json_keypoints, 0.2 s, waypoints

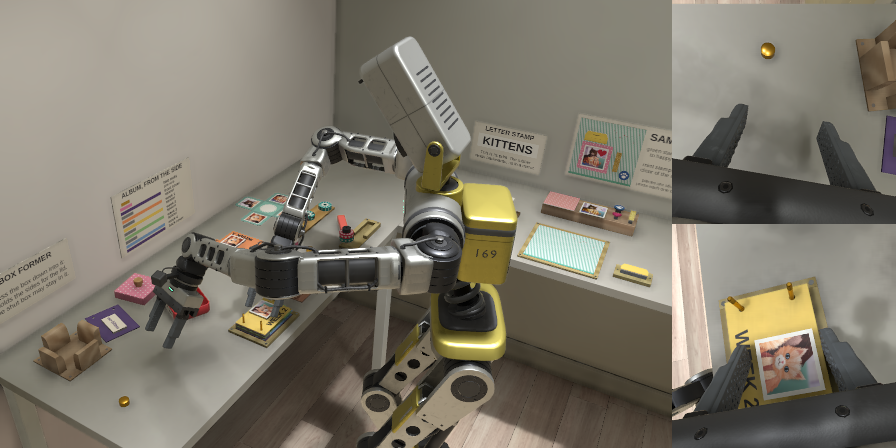R 440 22 43, 23 53 -82, 92 -40 0, 66. L 622 222 102, 36 43 -83, 76 -65 0, 66. Base. Camera 142 1226 1007, 9 -86 -50, -99 -11 3
{"right": {"points": [412.7, -41.2, 140.9, 400.8, 39.2, 42.7, 479.8, 5.1, 42.9]}, "left": {"points": [578.4, 169.9, 201.3, 654.7, 194.0, 102.1, 588.9, 249.6, 102.4]}, "base": [0.0, 0.0, 0.000]}

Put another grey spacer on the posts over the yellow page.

{"right": {"points": [412.6, -41.2, 144.5, 400.8, 39.2, 46.3, 479.8, 5.1, 46.6]}, "left": {"points": [578.4, 169.7, 201.3, 654.7, 193.8, 102.1, 589.0, 249.4, 102.4]}}
